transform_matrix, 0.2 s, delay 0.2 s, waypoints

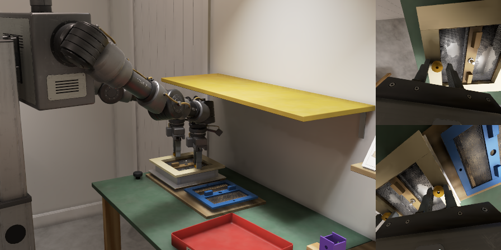R 617 -55 857, 0 0 -100, -39 -92 0, 26. L 637 118 859, 0 0 -100, -40 -92 0, 41. Base. Camera -462 -1445 1456, 58 78 -24, 80 -60 0
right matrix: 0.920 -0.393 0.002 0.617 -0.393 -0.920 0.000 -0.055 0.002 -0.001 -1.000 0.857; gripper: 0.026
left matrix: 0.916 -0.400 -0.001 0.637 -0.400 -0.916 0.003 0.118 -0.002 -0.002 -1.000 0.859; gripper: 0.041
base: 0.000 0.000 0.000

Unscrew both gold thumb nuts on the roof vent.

right matrix: 0.917 -0.398 -0.004 0.617 -0.398 -0.917 -0.005 -0.055 -0.002 0.006 -1.000 0.857; gripper: 0.041
left matrix: 0.916 -0.400 0.000 0.636 -0.400 -0.916 0.003 0.118 -0.002 -0.002 -1.000 0.860; gripper: 0.001
base: 0.001 0.000 0.000
